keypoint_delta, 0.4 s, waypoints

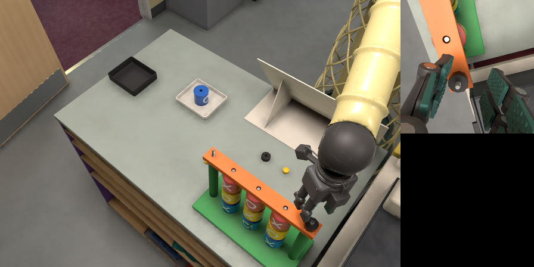R 225 736 321, 0 100 0, 95 0 30, 46. Camera 1045, -3 82 57, 100 3 0

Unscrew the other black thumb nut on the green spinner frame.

R501504476498501511503500488
